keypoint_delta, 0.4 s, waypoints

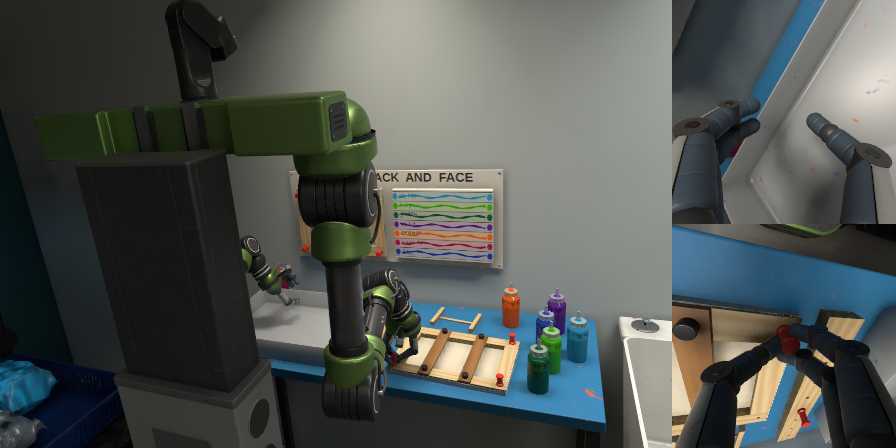R 85 766 1190, -20 96 20, -97 -23 11, 0, tips 0 -8 143, 12 13 146, -12 -1 142. L -208 718 1555, 52 64 56, 14 59 -80, 46, tips 0 32 145, 12 -31 147, -12 -31 147. Base. Camera 805, -3 30 95, 100 10 0

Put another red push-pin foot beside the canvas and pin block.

R502513498496498503496497503t500518491i500480491m500492496 L500500501502504496500498503t500500500i500500499m500500499 B500500500
